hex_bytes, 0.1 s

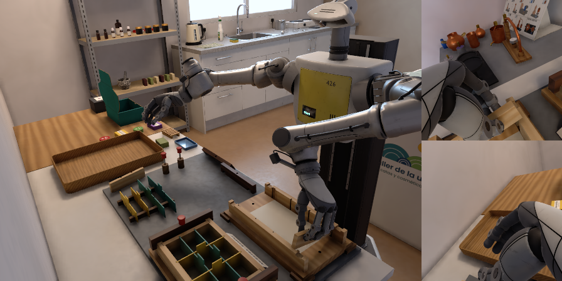R -251 425 1087, -54 58 -61, -75 0 67, 29, tips 15 28 134, 25 73 135, 7 74 135, -11 74 132. L 207 568 613, -26 94 -21, -49 6 87, 8, tips 16 -37 134, 25 -62 135, 7 -60 136, -12 -59 131. Base. Camera 1449, -3 43 90, 100 6 0

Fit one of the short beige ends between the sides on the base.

800800800800800800B75800800800800800800800800800800800800800800800800800800FFF800800800800800800800800800800800800800800800
